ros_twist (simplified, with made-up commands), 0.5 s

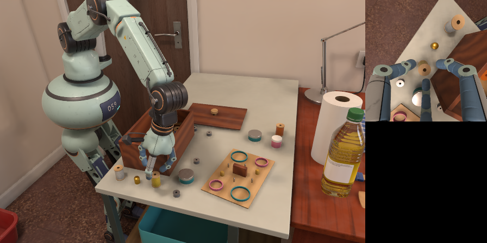R 449 -356 868, -29 -4 -96, -13 99 0, 45, tips 0 -31 147, 26 15 146, -26 15 147. Base. Camera 794 -931 1426, -33 79 -52, 94 34 -7

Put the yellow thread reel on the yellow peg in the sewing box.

twist: {linear: {x: 0.009, y: 0.006, z: -0.045}, angular: {x: 0.00, y: 0.00, z: -0.02}}
gripper: {position: 0.035}
thumb: {thumb_x: 0.000, thumb_y: 0.009, thumb_z: 0.000}
index: {index_x: -0.007, index_y: -0.004, index_z: 0.000}
middle: {middle_x: 0.009, middle_y: -0.006, middle_z: 0.000}
cmd_vel: {linear: {x: 0.000, y: 0.000}, angular: {z: 0.000}}
